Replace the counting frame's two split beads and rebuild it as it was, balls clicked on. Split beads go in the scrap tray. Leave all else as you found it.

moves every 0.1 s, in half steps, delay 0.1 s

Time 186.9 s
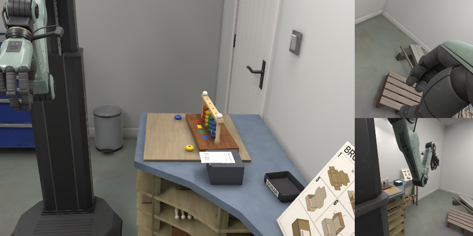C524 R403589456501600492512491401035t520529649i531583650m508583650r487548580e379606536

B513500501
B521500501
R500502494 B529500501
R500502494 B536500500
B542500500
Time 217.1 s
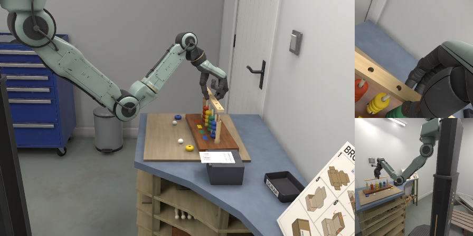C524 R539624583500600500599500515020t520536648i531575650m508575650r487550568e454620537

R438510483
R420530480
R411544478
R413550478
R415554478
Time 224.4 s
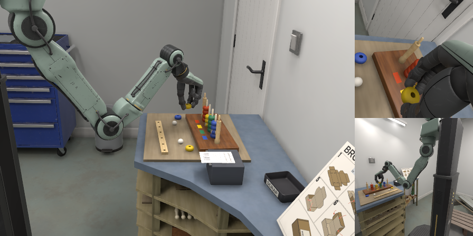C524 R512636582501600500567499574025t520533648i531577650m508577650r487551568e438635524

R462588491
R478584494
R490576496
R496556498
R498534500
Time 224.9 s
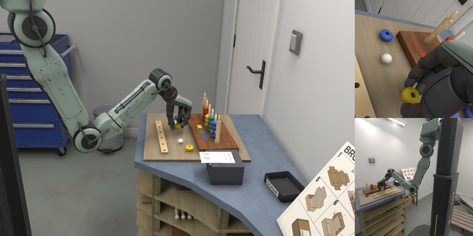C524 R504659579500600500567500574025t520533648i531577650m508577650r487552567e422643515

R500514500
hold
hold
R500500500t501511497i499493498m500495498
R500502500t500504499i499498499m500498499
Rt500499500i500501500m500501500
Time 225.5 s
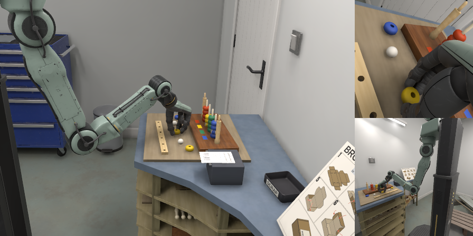C524 R503663579500600500567500574025t519533648i531577650m508577650r487552567e420643514

hold
Rt500499500i500501500m500501500
R500498500i500502500m500501500
R500480500t500497500i500504500m500503500
R502460500t500493500i500509500m500508500r500498504
R508446502t500494500i500507500m500507500r500497507
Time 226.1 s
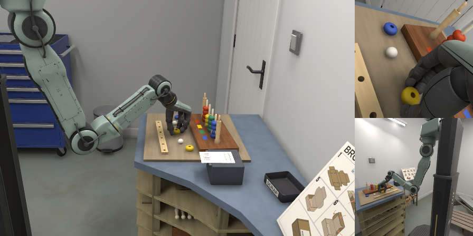C524 R503662579500600500567500574030t519530648i531580650m508580650r487552567e421643514

R518438506t500497500i499504500r500497509
R530428509t500501500r500499507
R542422513r500499505
R550422515i500499500r500500503
R556426517r500500502
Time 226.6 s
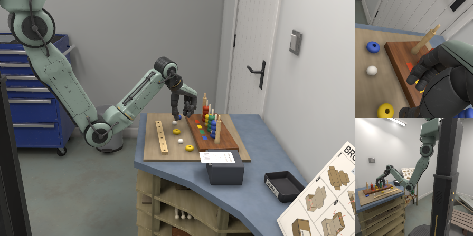C524 R510643581500600500567500574041t519526648i531587650m508587650r487549577e434638521

R562432519
R568440518
R576456520
R579476522
R562502519
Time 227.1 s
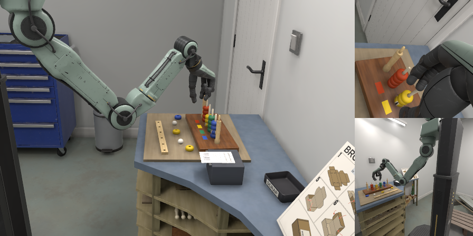C524 R528626586499600500567501574041t519526648i531586650m508587650r487549579e454624530

R540520513
R520516506
hold
R498502500
hold
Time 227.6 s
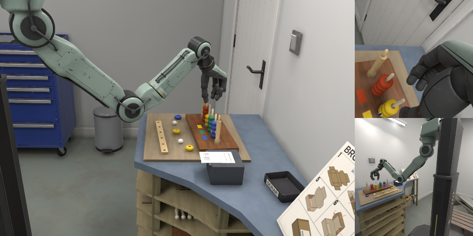C524 R538628589499600500567500574041t519526648i531586650m508587650r487549579e459619531

hold
hold
hold
hold
hold
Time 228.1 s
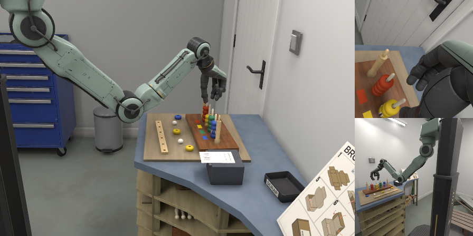C524 R538628589500600500567500574041t519526648i531586650m508587650r487549579e458619531

hold
hold
R500504500
R500526500
R500550500
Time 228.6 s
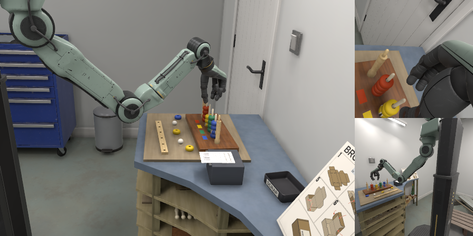C524 R538628589500600500567500574041t519526648i531586650m508587650r487549579e458619531

R500570500
R500574500
R500562498
R500542498
R498520500
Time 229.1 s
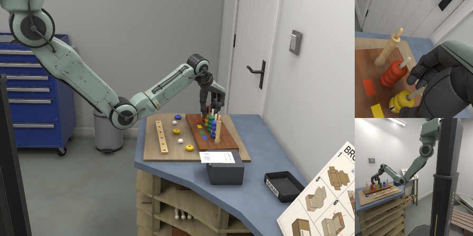C524 R538645589500600500567500574041t519526648i531586650m508587650r487549579e453625528

R500504500
R500500500
hold
Rt500501500i500498500m500498500
Rt500504500i500494500m500494500
R500502500t500508500i500491500m500491500
Rt500510501i500494500m500490500
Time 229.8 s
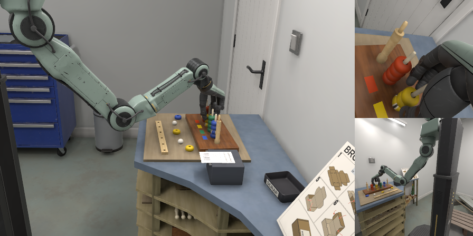C524 R538648589500600500567500574037t519528648i531584650m508584650r487549579e452626528

Rt500508501i500494500m500494500
Rt500501499i500498499m500499499
Rt501507497i499495498m500497497r500500498
Rt501513496i499493498m500494497r500500496
R500494500t502515496i499492498m500493497
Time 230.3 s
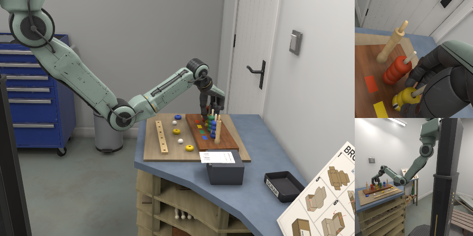C524 R538648589500600500567500574026t519532649i531578650m508578649r487549578e452626528

R498462500m500493498r500500497
R500430500t502515496i499492498m500493498r500500497
R500414500r500500497
R496416500r500500497
R474442501r500501497
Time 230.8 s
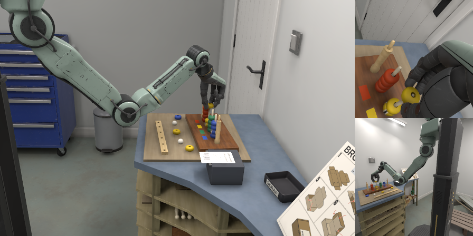C524 R538633589500600500567500574025t520533648i531577650m508578650r487549573e456622530

R446472503
R420504504r500501497
R404528506
R404550504
R412566504r500502498
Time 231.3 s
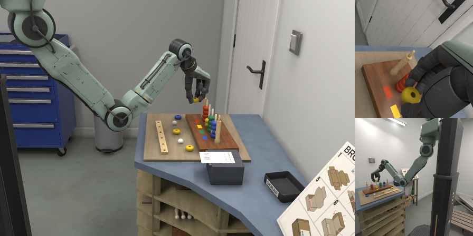C524 R519631590501600501567499574025t520533648i531577650m508578650r487550569e448627530

R428582504
R444592503
R464596501
R480592500
R490570502
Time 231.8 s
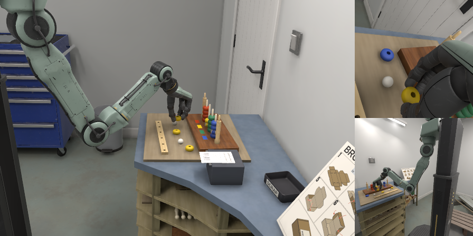C524 R503655591500600500567500574025t520533648i531577650m508577650r487552567e428640522

R496542500
R500518500
hold
hold
R500500500t501511497i499494498m500494498
R500502500t500504499i500498499m500498499
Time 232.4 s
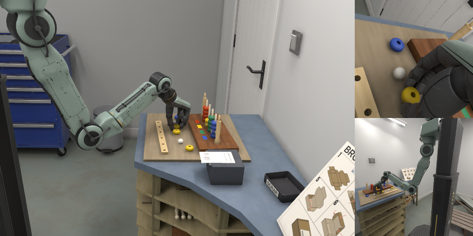C524 R503663591500600500567500574025t520533648i531577650m508577650r487552567e423642519

Rt500499500i500501500m500501500
hold
Rt500499500i500501500m500501500
R500498498t500499500i500501500m500501500
R502478498t500497500i500503500m500503500
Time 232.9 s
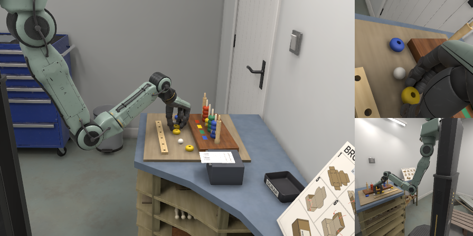C524 R503663591500600500567500574029t519531648i532579650m508579650r487552567e423642519

R504452498t500493500i499508500m500507500r500498504
R516434500t500494500i499506500r500497507
R532424499t500498500m500504500r500497509
R546418499r500499507
R558412499r500500505
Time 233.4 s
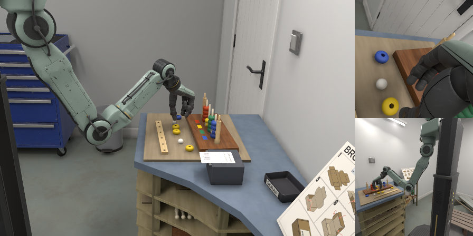C524 R508648591500600500567500574041t519526648i531586650m508586650r487548575e430638523

R568412496r500500503
R572420496
R582436494r500500501
R588456494
R576488494
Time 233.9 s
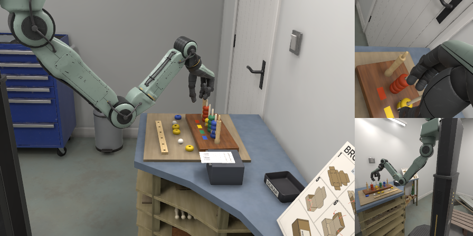C524 R528627590499600500567500574040t519526648i531586650m508586650r487549579e452625531

R554514497
R528516499
R508506500
R498502502
hold
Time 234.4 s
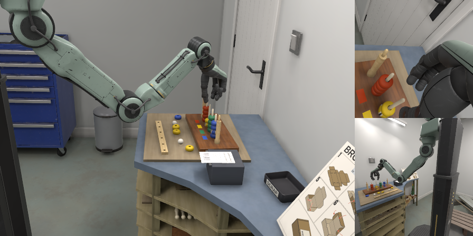C524 R538628589499600500567500574040t519526648i531586650m508586650r487549579e459619531

hold
R500500498
hold
R500500500
hold
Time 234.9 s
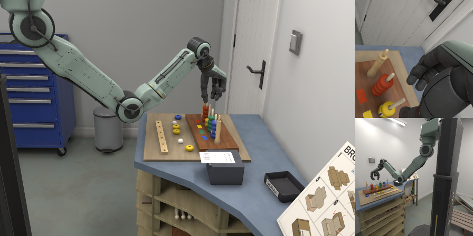C524 R538628589500600500567500574040t519526648i531586650m508586650r487549579e459619531

hold
hold
hold
hold
hold
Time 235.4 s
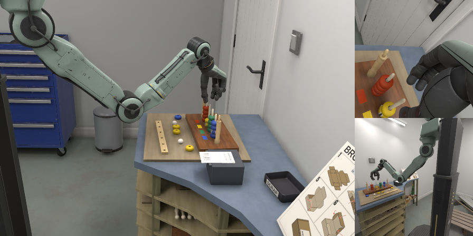C524 R538628589500600500567500574040t519526648i531586650m508586650r487549579e459619531

hold
hold
hold
R500520500
R500544500
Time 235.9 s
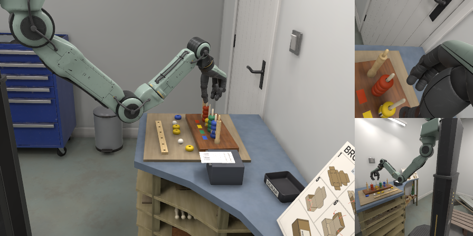C524 R538628589500600500567500574040t519526648i531586650m508586650r487549579e459619531

R500562500
R500570500
R500572500
R500566500
R500550498
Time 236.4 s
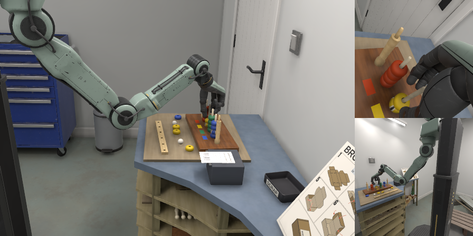C524 R538646590500600500567500574040t519526648i531586650m508586650r487549579e453624529

R500532498
R500516500
hold
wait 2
R498500500t500503500i500496500m500496500
R498502500t500506500i500493500m500493500
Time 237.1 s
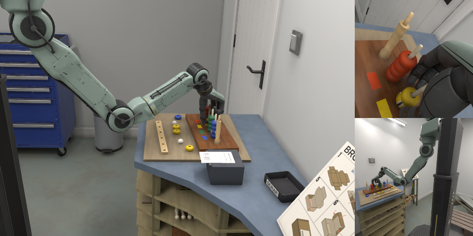C524 R538653589500600500567500574040t519526648i531586650m508586650r487549579e451627527

Rt500509500i500490500m500490500
Rt500510500i500495500m500495500
Rt500498500m500499500
Rt501503499i500498499m500497499
Rt501509497i499494498m500494497r500500497
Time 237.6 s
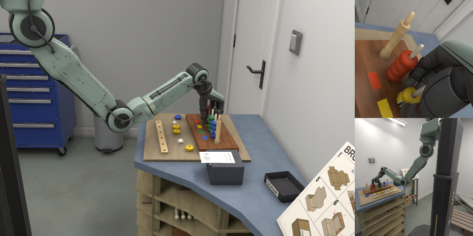C524 R538653589500600500567500574028t519532649i531579650m508580651r487549579e450627527

R500496500t501515496i499493498m499492497
R500472500r500500496
R500446500t501514497i499493499r500500497
R500430500i499493498r500500497
R500424498r500500497
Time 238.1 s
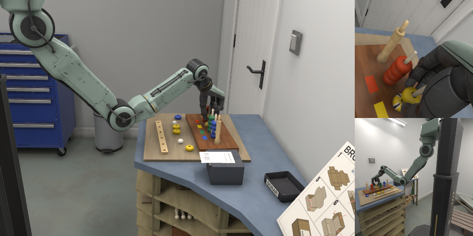C524 R538647590500600500567500574025t520533648i531577650m508578650r487549575e452625528

R500422500r500501497
R498428498
R490438494500506500500r500501497
R478452484500512500500
R453488471498516500500r500501497
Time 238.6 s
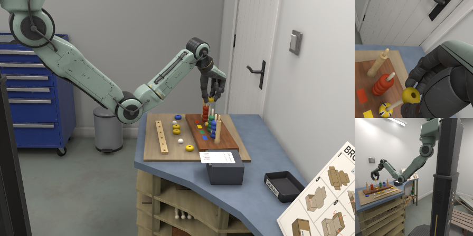C524 R537627589500600501569499572025t519533648i531577650m507578650r487550571e458620531

R435524459498518502500
R429550454500520502500
R431564454500520500500r500501499
R435572457498520500500
R437576461498520502500
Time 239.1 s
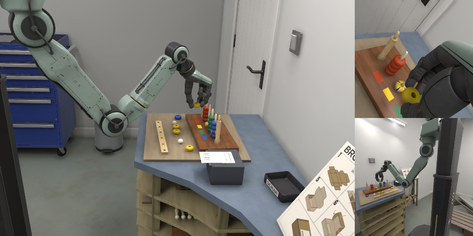C524 R521633578501600501581499559025t519533648i531577650m507578650r487551568e442633525

R441580463500520502500
R445580465500520502500
R457576473498518500500
R472570483498514500500
R486554492
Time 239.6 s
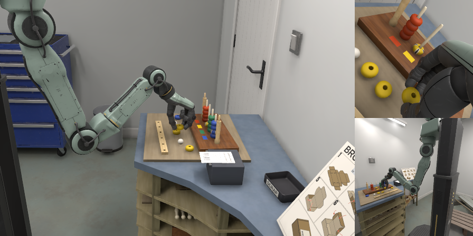C524 R506655568501600500590499543025t519533648i531577650m507578650r487552567e419644513

R496536498
R500516500
R500504500
R500500500
hold
Rt500511498i499494499m500495499
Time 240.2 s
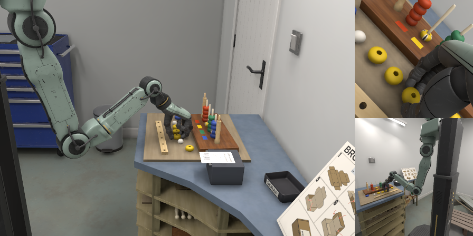C524 R504663567500600500592500540025t519533648i531577650m507578650r487552567e413645510

Rt500504499i500498499m500498499
R500502500t500499500i500501500m500501500
hold
Rt500499500i500501500m500501500
Ri500501500m500501500
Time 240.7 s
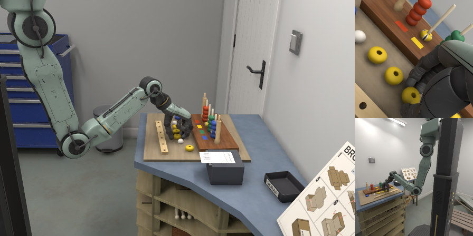C524 R504663567500600500592500540028t519532648i531579650m508579650r487552567e413645510

R500498500t500496500i500503500m500503500
R500480500t500492500i500507500m500507500r500499503
R502458500r500499506
R506442504500494500500t500498500m500504500r500499506
R514434510500486500500r500499507
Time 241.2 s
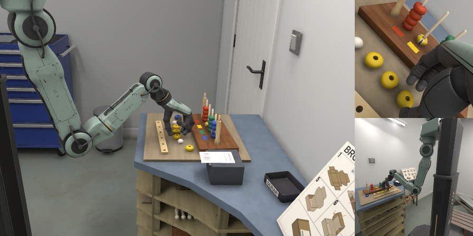C524 R504657567500600500591500541042t519525648i531586650m508586650r487550572e415645512

R528428517500482500500m501500500r500499506
R541422525500482500500r500498505
R551424533500480502500r500499503
R557430537500480502500
R565438539500480500500
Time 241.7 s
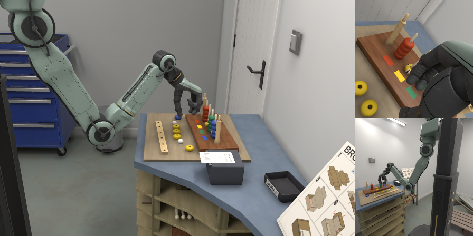C524 R515637574500600500583500556041t519526648i531586650m509587650r487548579e434638521

R569448542500480500500
R573462548502480500500
R575476548502480498500
R561498539502484498500
R543512529502490498500
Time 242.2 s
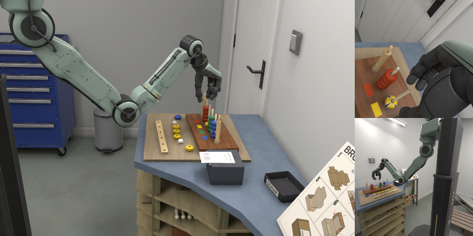C524 R534626587500600499570501571041t519526648i531586650m509587650r487549580e455622530

R520512516502494498500
hold
R500502498
hold
R500502500
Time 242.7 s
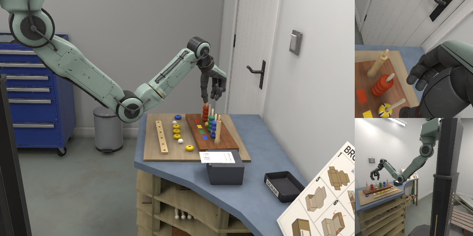C524 R538628589500600500567500574041t519526648i531586650m509587650r487549580e459619531

hold
hold
hold
R500502500
hold
hold
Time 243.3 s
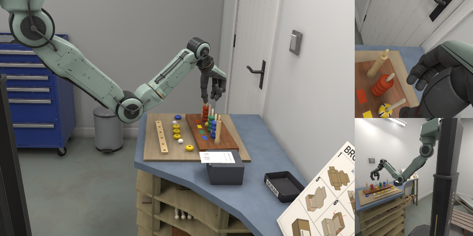C524 R538628589500600500567500574041t519526648i531586650m509587650r487549580e458619531

hold
R500524500
R500552500
R500572500
R500580500
R498584500
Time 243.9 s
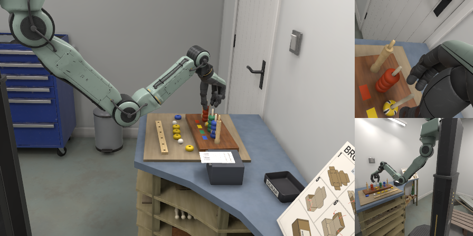C524 R538638590500600500567500574041t519526648i531586650m509587650r487549580e455623530

R500578500
R500560500
R500540498
R500520500
hold
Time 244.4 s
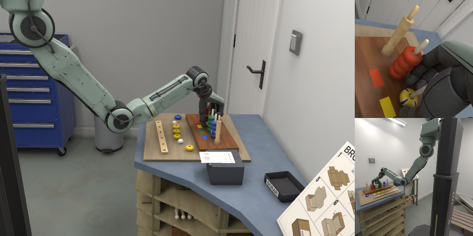C524 R538657589500600500567500574041t519526648i531586650m509587650r487549580e450628527

hold
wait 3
R500498498
hold
R500498498
hold
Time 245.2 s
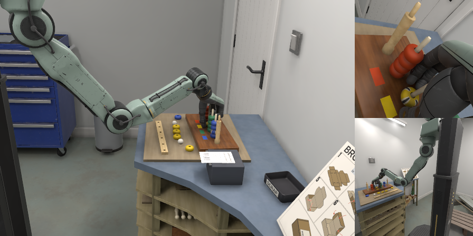C524 R538657589500600500567500574041t519526648i531586650m509587650r487549580e449628526

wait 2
R500502502t500503500i500497500m500496500
Rt500506500i500493500m500492500
R500502500t500509500i500490500m500490500
Rt500510500i500493500m500494500
Rt500498500i500495500m500499500
